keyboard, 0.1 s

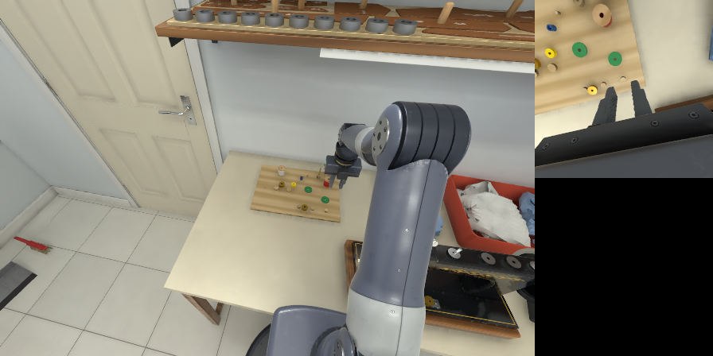R 251 620 524, 2 100 2, 99 -2 -16, 24. Base. Camera 766, 0 74 67, 100 0 0

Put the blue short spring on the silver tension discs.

> a12 f8 w18 k1
